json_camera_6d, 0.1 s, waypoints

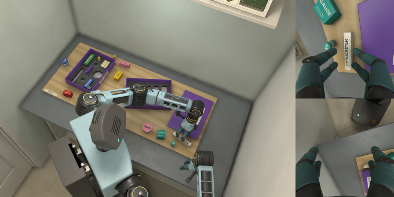R 221 356 1375, -3 51 86, -75 -58 31, 112, tips 19 -66 131, 19 66 131, -19 66 131, -19 -66 131. L 194 202 1614, -24 69 68, 60 -45 66, 33, tips 19 25 131, 19 -24 131, -19 -24 131, -19 24 131. Base. Camera 1555, 3 -51 -86
{"right": {"position": [0.221, 0.356, 1.375], "rotation": [-0.656, 0.637, -0.404, -0.754, -0.578, 0.312], "gripper": 0.112, "thumb": [0.019, -0.066, 0.131], "index": [0.019, 0.066, 0.131], "middle": [-0.019, 0.066, 0.131], "ring": [-0.019, -0.066, 0.131]}, "left": {"position": [0.194, 0.202, 1.614], "rotation": [-0.761, -0.571, 0.307, 0.602, -0.447, 0.661], "gripper": 0.033, "thumb": [0.019, 0.025, 0.131], "index": [0.019, -0.024, 0.131], "middle": [-0.019, -0.024, 0.131], "ring": [-0.019, 0.024, 0.131]}, "base": [0.000, 0.000, 0.000]}

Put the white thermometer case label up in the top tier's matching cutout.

{"right": {"position": [0.220, 0.355, 1.375], "rotation": [-0.657, 0.637, -0.402, -0.753, -0.580, 0.311], "gripper": 0.112, "thumb": [0.019, -0.066, 0.131], "index": [0.019, 0.066, 0.131], "middle": [-0.019, 0.066, 0.131], "ring": [-0.019, -0.066, 0.131]}, "left": {"position": [0.195, 0.211, 1.621], "rotation": [-0.785, -0.545, 0.296, 0.575, -0.461, 0.676], "gripper": 0.033, "thumb": [0.019, 0.025, 0.131], "index": [0.019, -0.025, 0.130], "middle": [-0.019, -0.024, 0.132], "ring": [-0.019, 0.025, 0.131]}, "base": [0.000, 0.000, 0.000]}
